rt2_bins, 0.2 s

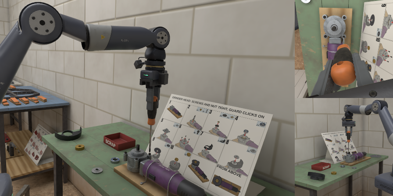R 612 83 256, 1 0 -100, 74 67 1, 31. Camera 348 -617 411, 32 93 -17, 95 -32 6

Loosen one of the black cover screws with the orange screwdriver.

0 127 128 128 127 128 38 254
